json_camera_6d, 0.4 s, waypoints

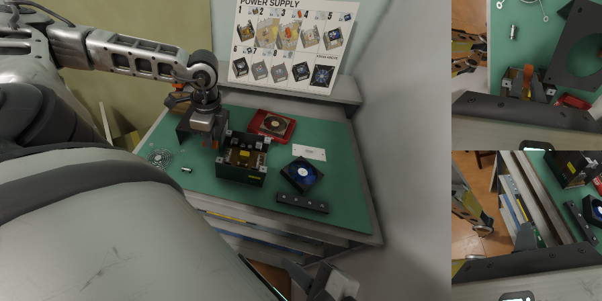R 142 259 404, -43 -10 90, 45 -88 12, 0. L -46 -29 518, 0 63 78, 25 -75 61, 16. Base. Head 44 51. Camera 506, 0 -63 -78
{"right": {"position": [0.142, 0.259, 0.404], "rotation": [-0.779, -0.456, -0.431, 0.453, -0.884, 0.116], "gripper": 0.000}, "left": {"position": [-0.046, -0.029, 0.518], "rotation": [-0.968, -0.194, 0.157, 0.250, -0.751, 0.612], "gripper": 0.016}, "base": [0.000, 0.000, 0.000], "head": [0.766, 0.889]}

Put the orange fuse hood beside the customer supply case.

{"right": {"position": [0.142, 0.259, 0.404], "rotation": [-0.779, -0.456, -0.430, 0.454, -0.884, 0.116], "gripper": 0.000}, "left": {"position": [-0.057, 0.012, 0.572], "rotation": [-0.967, -0.194, 0.163, 0.253, -0.752, 0.608], "gripper": 0.000}, "base": [0.000, 0.000, 0.000], "head": [0.764, 0.888]}
